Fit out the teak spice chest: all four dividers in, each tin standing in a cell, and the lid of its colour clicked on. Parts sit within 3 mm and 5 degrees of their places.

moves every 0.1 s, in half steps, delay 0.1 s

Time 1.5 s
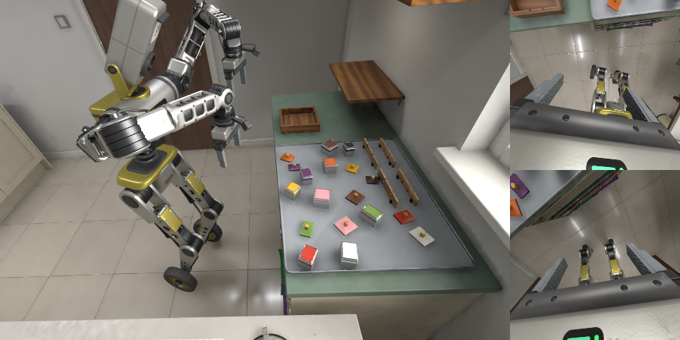C543 R471641421500600500466500406110e425578366 L477616492500600500467500406110e445561557

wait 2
L498500496496498502500
L496500491489496505500e495504509
L496498486481492506500e491506513
L495496480475488509500e489508518
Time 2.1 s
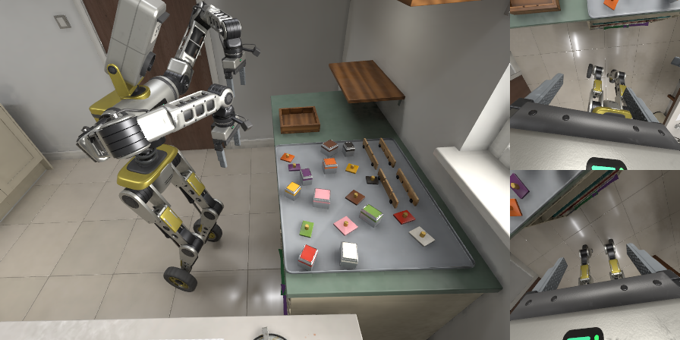C543 R471641421500600500466500406110e425578366 L477616491498600495469494405110e445562557

L494492472467484510500e487512524
L493486466460482514500e485518529
L496478462452478515500e482522532
L505466458445472518500e480526533
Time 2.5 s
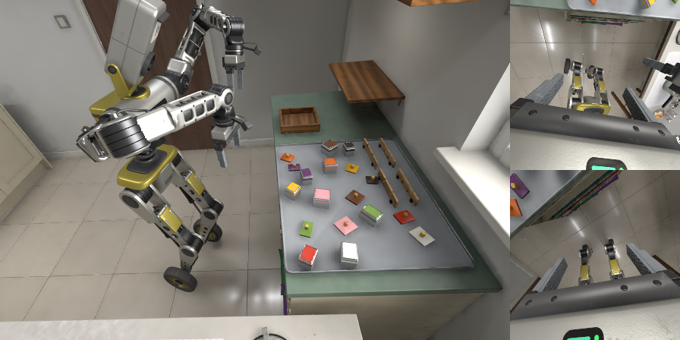C543 R471641421500600500466500406110e425578365 L476614486492596473480472406110e442564562

L513452457439468521500e479530536
L523438459433464521500e480536538
L536424464427460524500e481542540
L551414477423454528500e482548539
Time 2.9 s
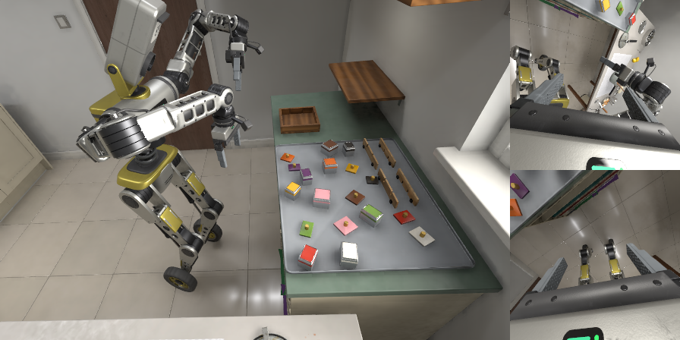C543 R471641421500600500466500406110e425578365 L479602476492568427511428432110e437570570

L570408495421450534500e484554538
L586408516419446539500e488562536
L602416537419444545500e492566532
L615434560421442553500e497568528
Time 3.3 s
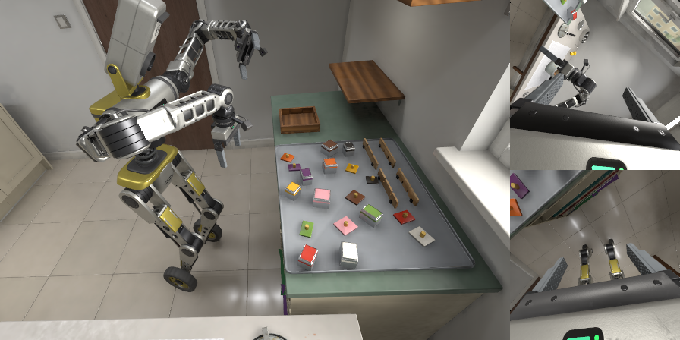C543 R471641421500600500466500406110e425578365 L495583476515516403548413493110e434582577

L625464577424442561500e503568521
L628502585429444567500e509572516
L626542584435446575500e514576511
L615578575441452584500
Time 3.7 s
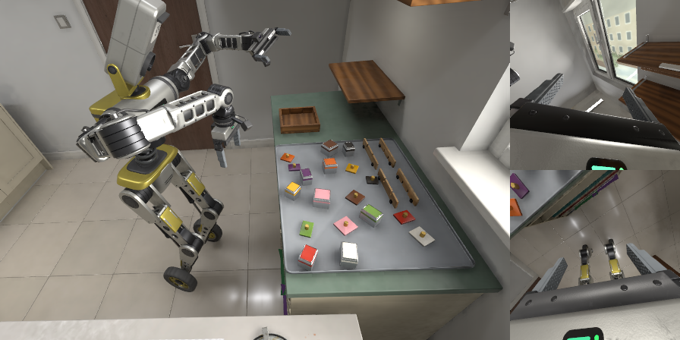C543 R471641421500600500466500406110e425579365 L522578493556483419569456557110e435596582

L600608560449458587500
L581626543458464587500e533564490
Re500500500 L560632526469470586500e535558486
L536630512480476582500e535542484
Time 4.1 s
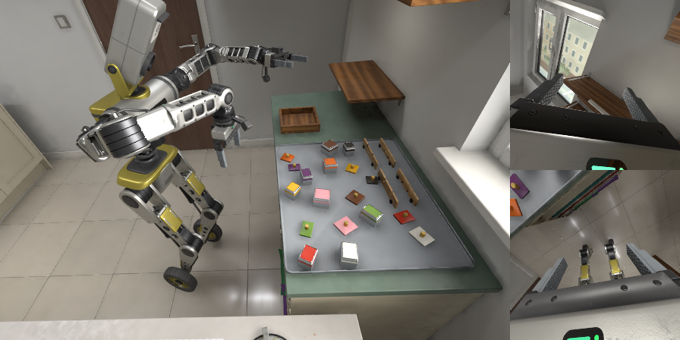C543 R471641421500600500466500406110e425578365 L540598504581499442558516580110e440610582

L522628510492478580500e539526480
L507622510508484571500e537518479
L494604520520490559500e531510482
L483596530531496554500e529502482
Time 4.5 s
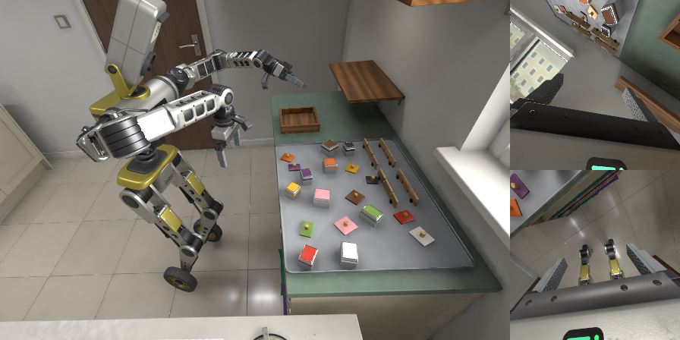C543 R471641421500600500466500406110e425578365 L545627507576546455524546586110e447616578

L475586538537502549500e526498484
L467576543539508544500e519492489
L460566549540514541500e516490491
L457554550540518539500e516488491
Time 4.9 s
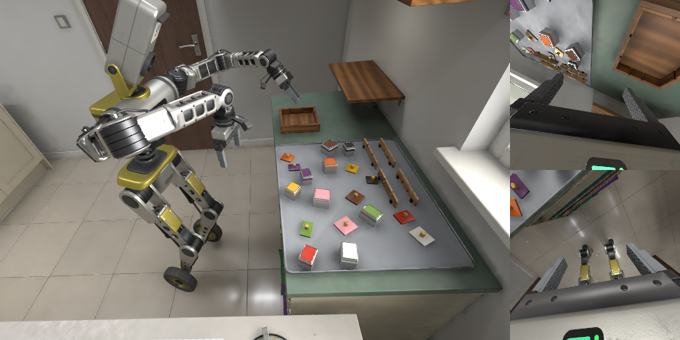C543 R471641421500600500466500406110e425579366 L539645515553579470513528595110e452616575

L454544549537518538500e512490492
L454532549532518536500e512490492
L455522547526518532500e509488496
L457514541522518530500e508492494
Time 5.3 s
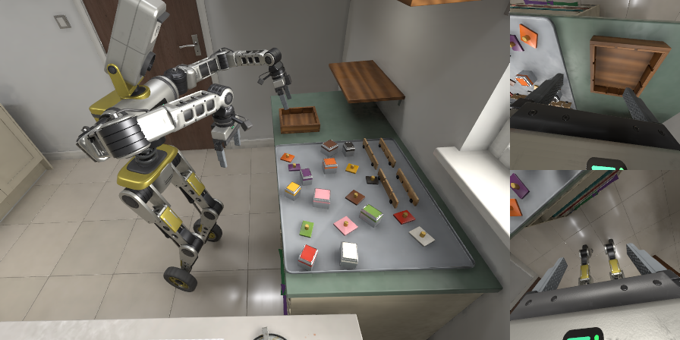C543 R471641421500600500466500406110e425578366 L529653526526596486522508597110e455614573

L461510535519516527500e509492496
L467504528515514524500e506494495
L474502525511510519500e507494497
L480500518509508516500e505496498
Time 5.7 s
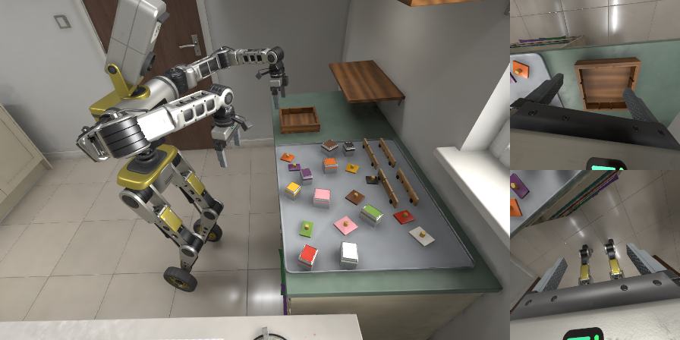C543 R471641421500600500466500406110e425578366 L521655533507600497532501595110e456612572

L486500513505506511500e504496500
L492500506502504505500e502498499
L497500503e501498502
hold
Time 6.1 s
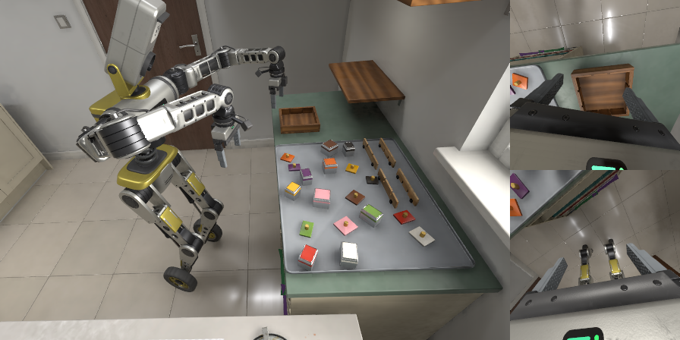C543 R471641421500600500466500406110e425578366 L518655535500600500536500593110e457611572

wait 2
B501500497
B504500489
B509500477
L501500497 B514500464
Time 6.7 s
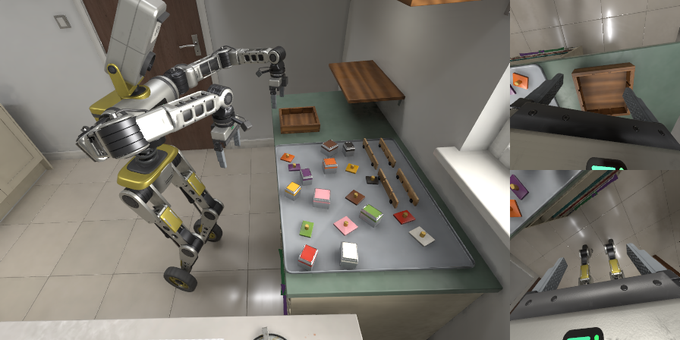C543 R471641419500600500465500406110e425578365 L520655533500600500537500593110e459611570

R501502497 B519499453
L501500497 B523499443
B525498435
R499500498 L501500497 B527498429
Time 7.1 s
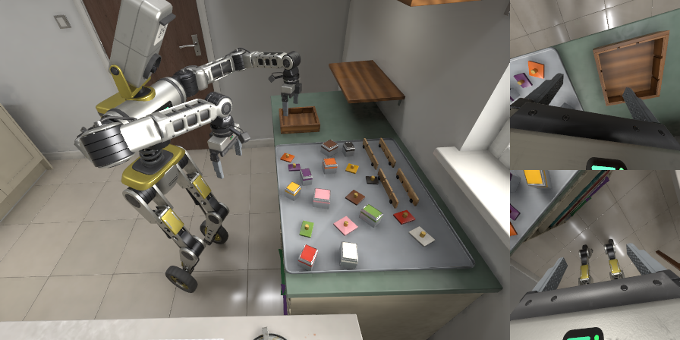C543 R471641405500600500453500412110e418578357 L535655511500600500549500587110e479611556

B529498425
B531498422
L501500497 B531498422
B530498424
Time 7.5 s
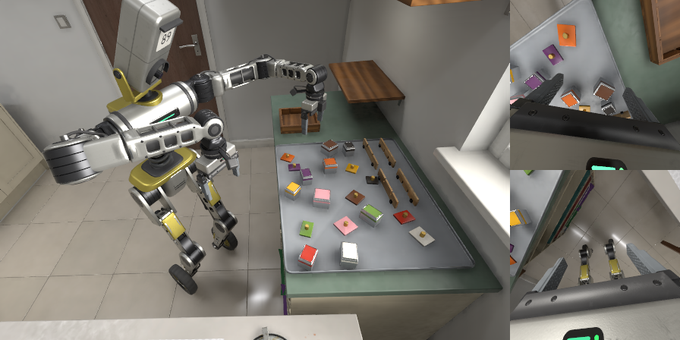C543 R467641381500600500435500424110e404578346 L552655470500600500567500574110e508611526

B528498427
B526498433
L499500503 B523498441
B519499450
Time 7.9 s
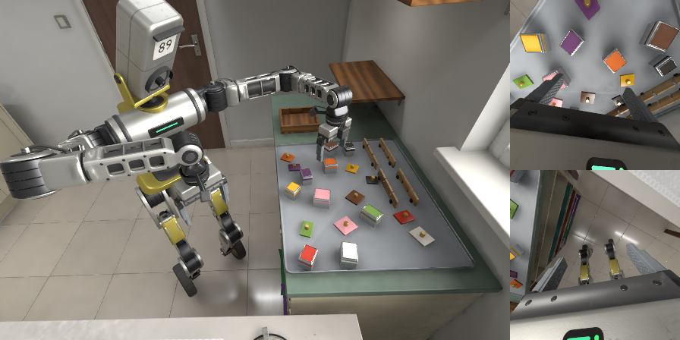C543 R457641358500600500420500440110e388578338 L560655427500600500582500558110e529611492

L501500502500500500500 B515500460
R501498502 L501500502 B511500472
L502500504 B506500485
R503500501 L500500504 B505500498
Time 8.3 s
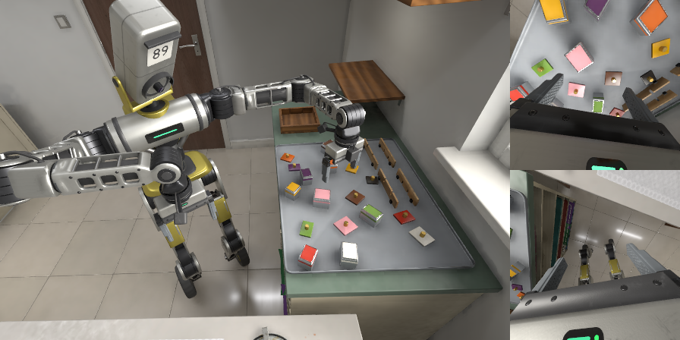C543 R450641348500600500413500450110e379578335 L561655404500600500588500548110e538611470

L500498504 B513500515
B528501532
L504504498 B543502548
R505502498 L504504498 B553503558
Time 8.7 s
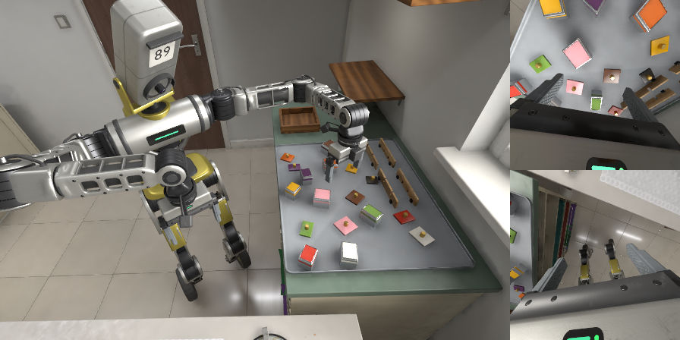C543 R456641344500600500415500447110e386578329 L564655404500600500586500551110e540611470

B557503563
L501500502 B556503562
B549502555
B538502543
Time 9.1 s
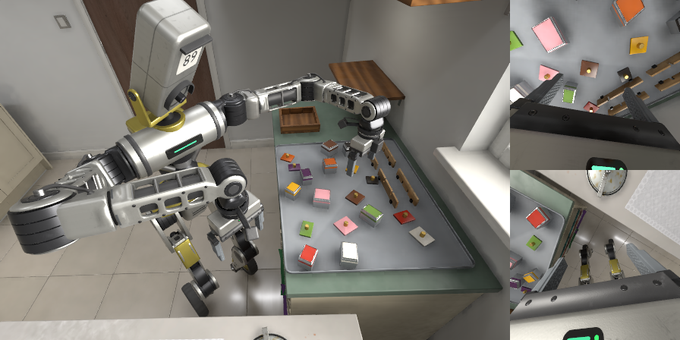C543 R486641334500600500426500433110e420578307 L582655413500600500576500565110e545611474

B523501527
R496498502 L497498499
R494498501
hold
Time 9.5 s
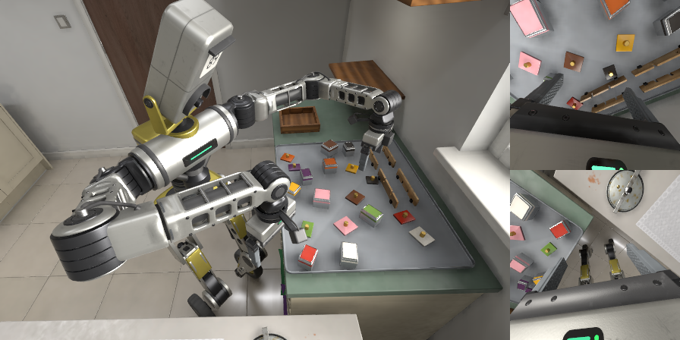C543 R502641332500600500432500427110e438578299 L590655418500600500570500572110e548611476

hold
R504502498
hold
hold
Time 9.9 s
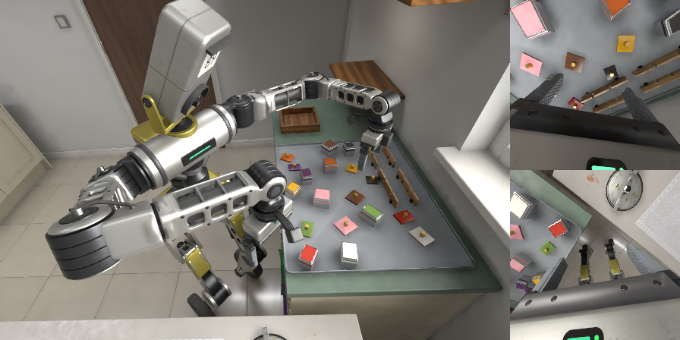C543 R501641332500600500432500427110e437578299 L590655418500600500570500571110e547611476

hold
L502502499500484500495
L504504498500466500489
L507504497500454500500
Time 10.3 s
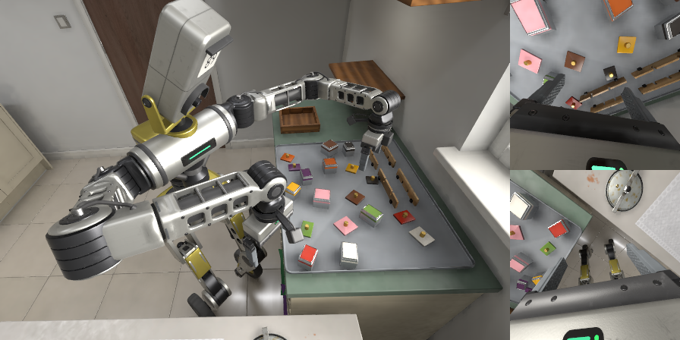C543 R501641332500600500432500427110e437578299 L590655418500600500564500577099e547611476

L507506497500448500493
L507506497500444500500
L507506497500440500493
L509506496500436500500
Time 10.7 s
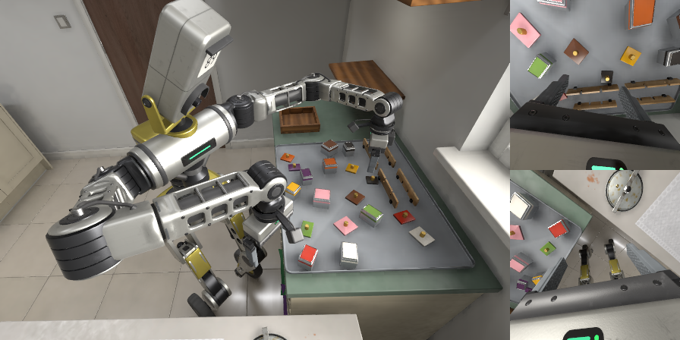C543 R501641332500600500432500427110e437578299 L591656418500600500535500594092e548612475

L509508496500434500494
L509508496500436500500
L510508498500436500493
L510506498500436500500
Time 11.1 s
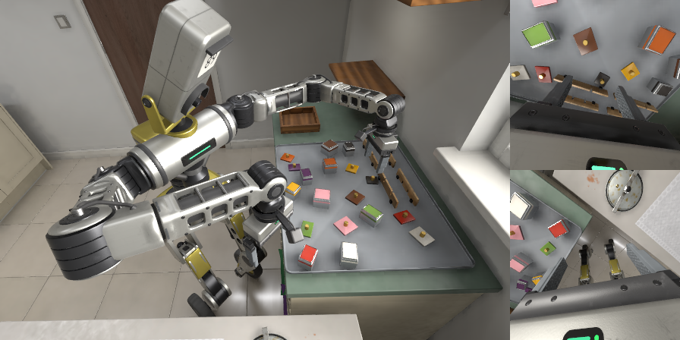C543 R501641332500600500432500427110e437578299 L593658417500600500482500598072e549612473

L509506496500436500494e504496494
L509506496500436500500e504494494
L507506497502436499494
L507508497502436499500
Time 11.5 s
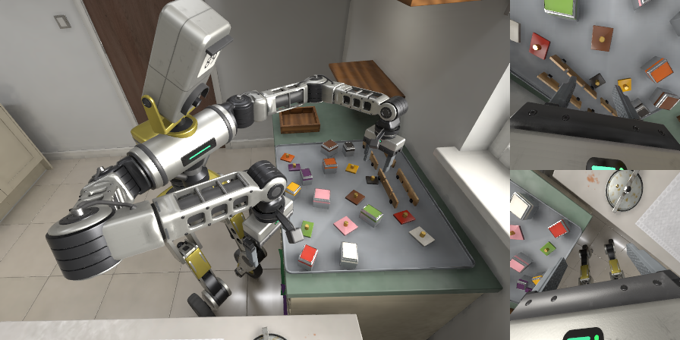C543 R501641332500600500432500427110e437578299 L595660416500600500439500579060e550612472

L509508496500434500494
L510506498500434500500
L508506499500436500495
L507508497500436500500
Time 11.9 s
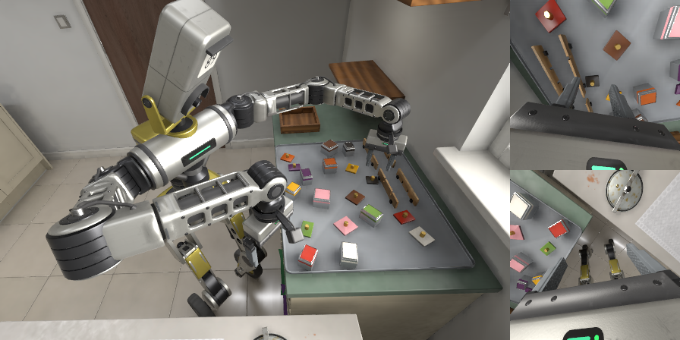C543 R501641332500600500432500427110e437579299 L597661415500600501409500541049e550613470

L509508496499436498495
L509506496499436498500
L509506496500436500495
L509508496500436500500e505494491
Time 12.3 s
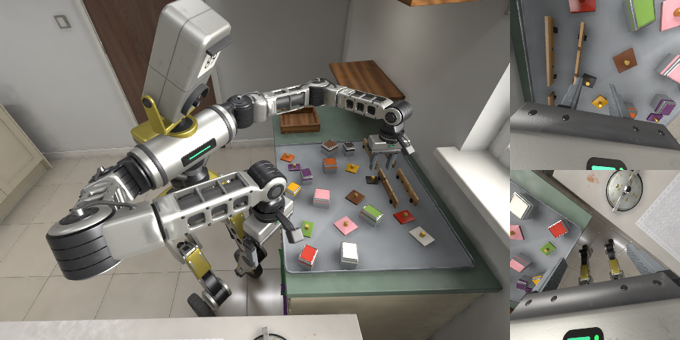C543 R501641332500600500432500427110e437579299 L599662415500600500400500495039e551614469

L509508496500436500496e503494492
L508506499500436500500
L508508499500436500497
L509508496500434500500
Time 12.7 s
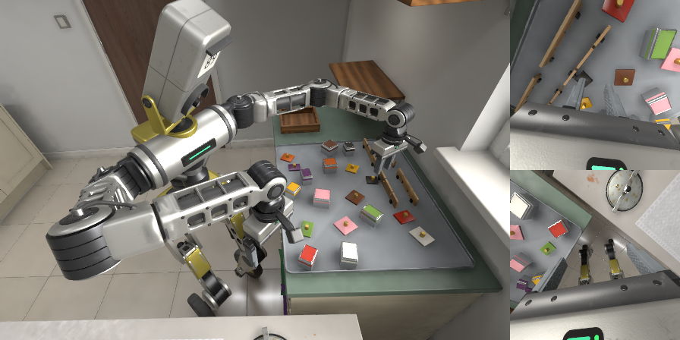C543 R501641332500600500432500427110e437579299 L601664414500600501414500450032e552613467

L509506496500434500496
L509506496500436500500
L508506499500436500500
L507508497500436500500
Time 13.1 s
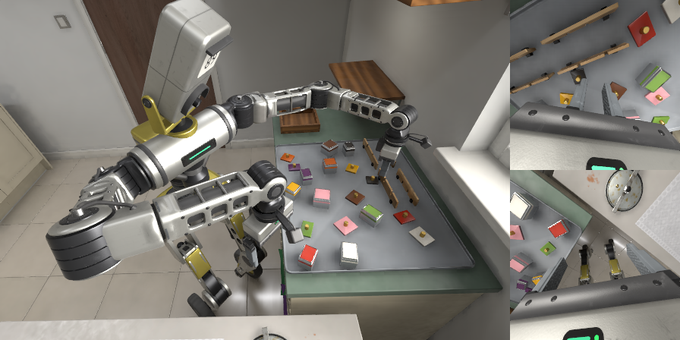C543 R501641332500600500432500427110e437579299 L603666413500600500447500415028e552614465

L509508496499436498497
L509506496499436498500
L509506496500436500500
L509506496500436500500e504494489
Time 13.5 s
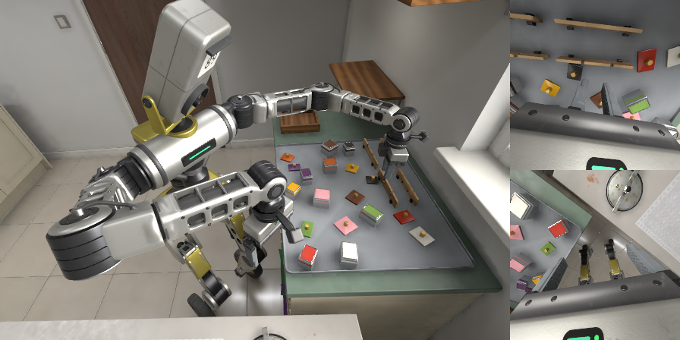C543 R501641332500600500432500427110e437579299 L605667412500600500492500400025e553615463

L509508496500436500500e504494489
L507506497500434500500
L508508499500434500500
L510508498500436500500
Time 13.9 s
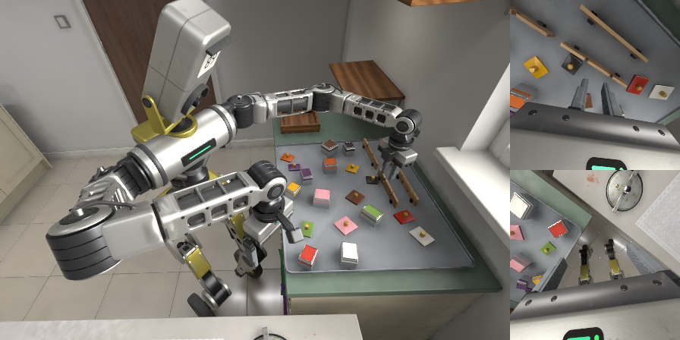C543 R501641332500600500432500427110e437579299 L606668412500600500534500406025e554615461

L509508496500436500500
L509510496500436500500
L509510496499436498500
L507512497499436498500
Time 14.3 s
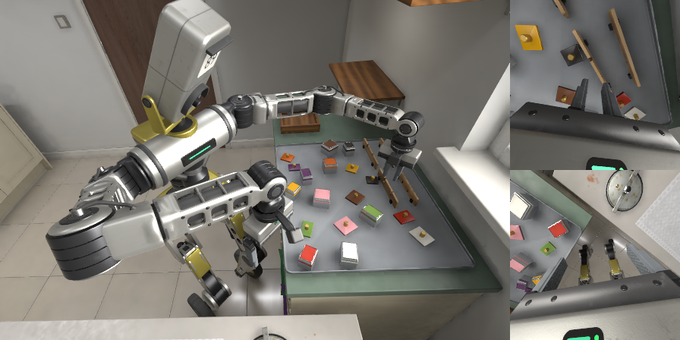C543 R501641332500600500432500427110e437579299 L609671411499600500577500436025e554616458

L507514497500436500500
L510516498500436500500
L509520496502440499500
L505524498500452500500
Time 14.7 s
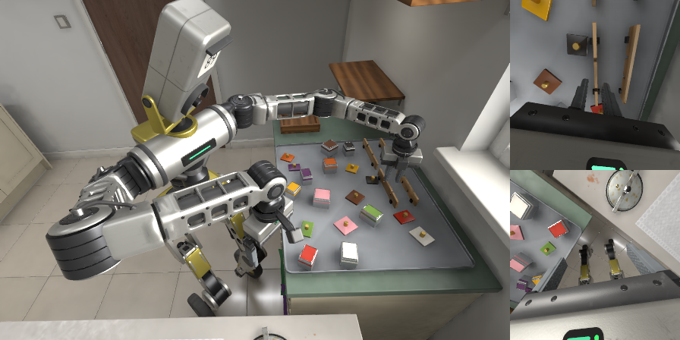C543 R501641332500600500432500427110e437578299 L610674410500600500598500479025e554618456

L504526498500468500500e501502493
L502518499500484500500
L502506499
hold
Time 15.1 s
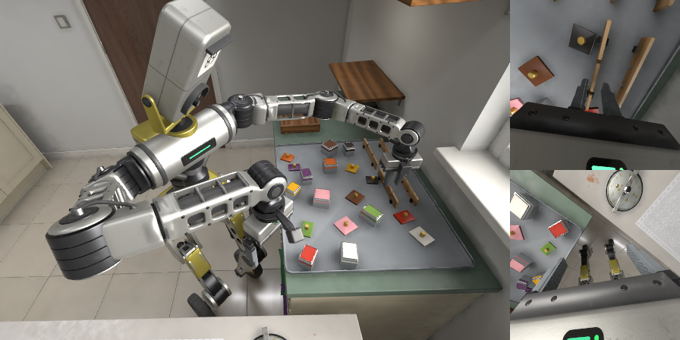C543 R501641332500600500432500427110e437578299 L611678410500600500600500499025e555619454

L501500502500500500500
hold
L496510502
L495522502500502500500
L496528502
L500528500
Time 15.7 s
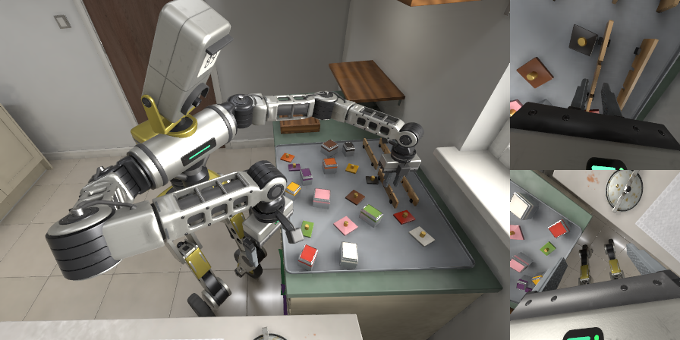C543 R501641332500600500432500427110e437578299 L610680410500600500600500499025e554620455

L500526500
L500522500
L500514500
hold
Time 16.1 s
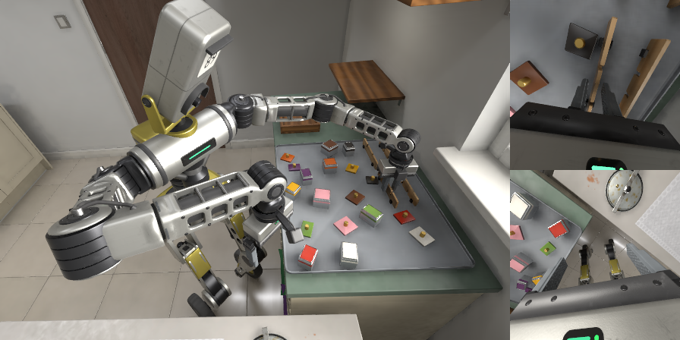C543 R501641332500600500432500427110e437578299 L610686410500600500600500499025e554622455

hold
L500500500499500498475
hold
L500500500500500500500
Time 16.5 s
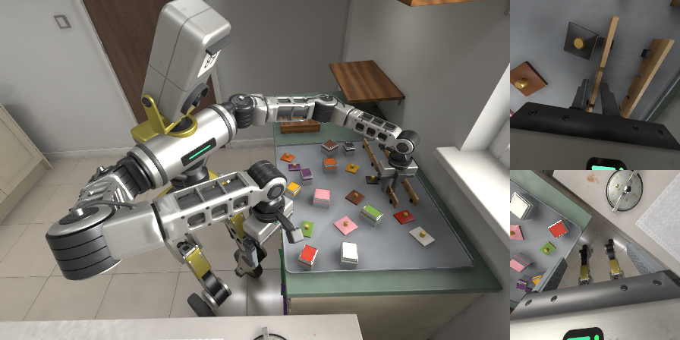C543 R501641332500600500432500427110e437578299 L610687410500600500600500498008e554622455

hold
hold
hold
L500470500
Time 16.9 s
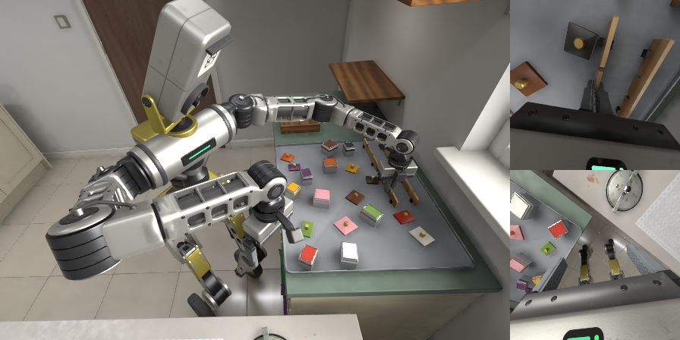C543 R501641332500600500432500427110e437578299 L610687410500600500600500498005e554622455

L497440503500502500500
L488418521500508500500
L478418539499514498500
L476444548499516498500
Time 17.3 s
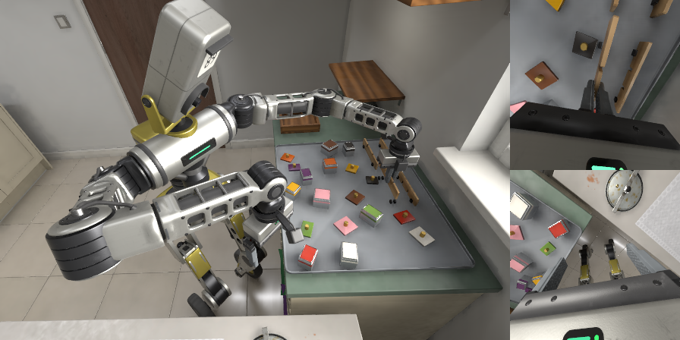C543 R501641332500600500432500427110e437578299 L609676412501600500600499496005e554619458

L473476552500518500500
L468494560500524500500
L459500575499528498500
L448500594497534497500
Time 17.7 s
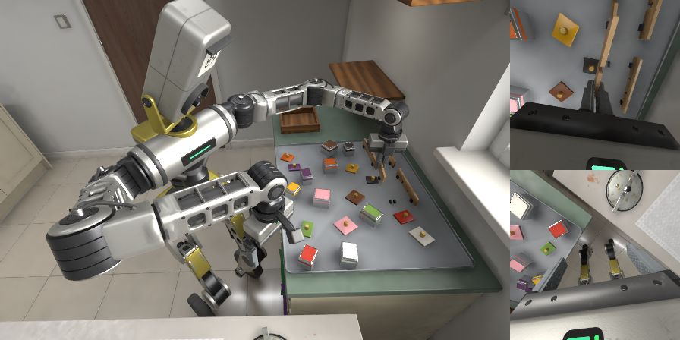C543 R501641332500600500432500427110e437578299 L602668425502600499598497479005e549615473

L441500608497540497500
L438500616497542497500
L438500616497542499500e411470589
L436500617497544499500e403476577
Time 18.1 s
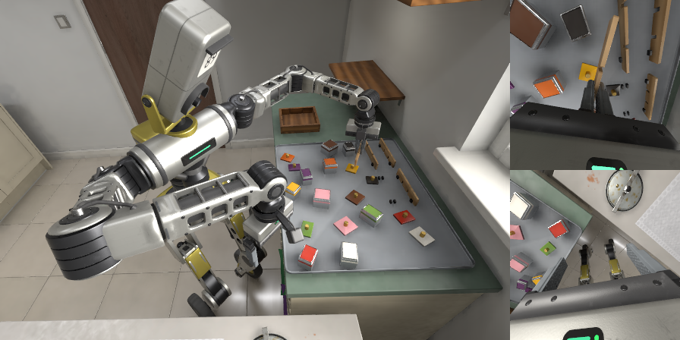C543 R501641332500600500432500427110e437578299 L590668449505600496587494452005e534610494

L435500615497544499500
L435500615497542497500
L437500614495542498500
L436500617496544500500e401490534
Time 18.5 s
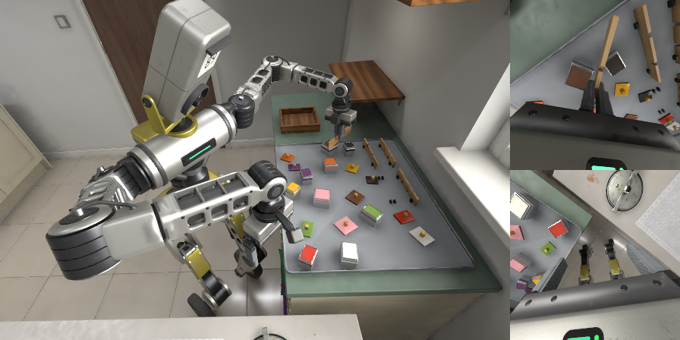C543 R501641332500600500432500427110e437578299 L576668473505600492568491427005e512604508

L436498617496544500500e412502524
L435500615496544500500
L435500615497544499500
L435500615497544499500
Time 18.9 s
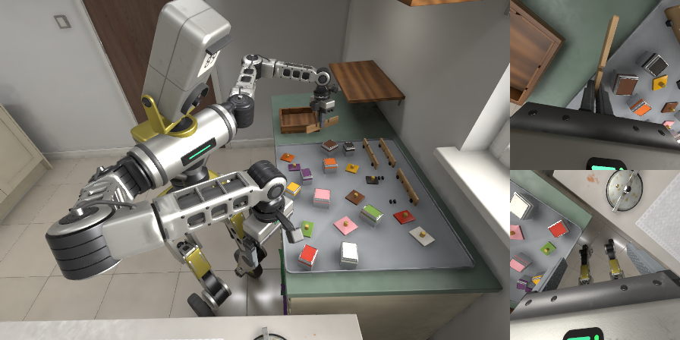C543 R501641332500600500432500427110e437578299 L562668498502599487541487410005e492603514

L438498611496542502500
L447500596496536502500e468510501
L456500577498530501500e478512501
L465502564498526501500
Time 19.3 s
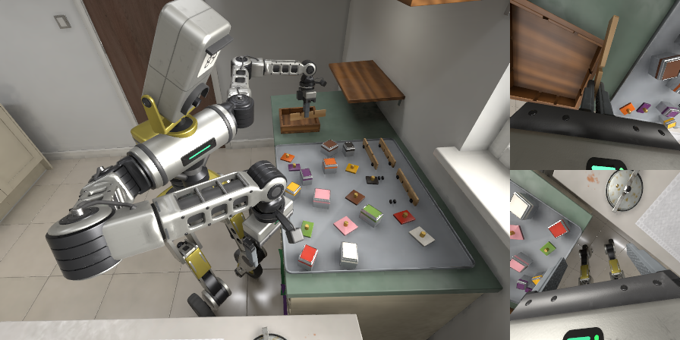C543 R501641332500600500432500427110e437578299 L549668520498599483515484402005e481604515

L469508558498522501500
L475522546500518500500
L479530536500514500500
L489522520
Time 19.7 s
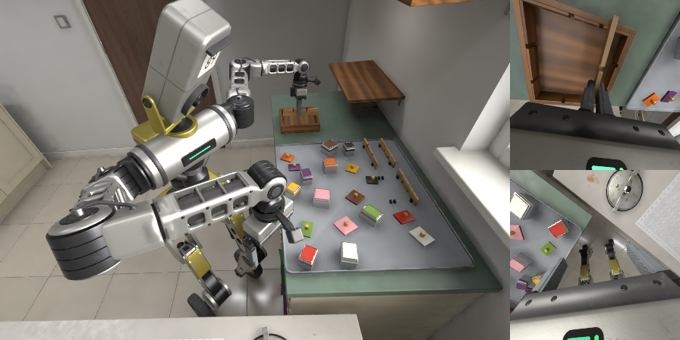C543 R501641332500600500432500427110e437579299 L543671531495598483500483402005e479606515

hold
hold
hold
L499506498
